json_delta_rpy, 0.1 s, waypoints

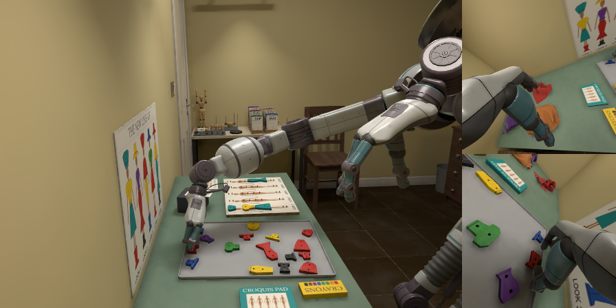R 919 -27 29, 23 1 -97, 7 100 3, 29, tips 24 24 133, 24 92 135, 9 54 93. L 499 417 402, 2 1 -100, -94 -35 -3, 119, tips 22 14 152, 30 -130 154, 6 -130 154. Base. Camera 783 1053 645, -1 -96 -26, -100 1 -2

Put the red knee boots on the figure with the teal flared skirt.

{"right": {"position": {"x": -0.2, "y": -0.9, "z": -7.0}, "rotation": {"roll": 0.2, "pitch": 0.3, "yaw": 0.0}, "grip": 0.25, "index": {"index_x": -0.1, "index_y": -0.1, "index_z": 0.0}, "middle": {"middle_x": 0.0, "middle_y": 0.0, "middle_z": -0.5}}, "left": {"position": {"x": -0.4, "y": -0.3, "z": 0.4}}, "base": {"forward": 0.0, "left": 0.2, "turn_left": 0.0}}
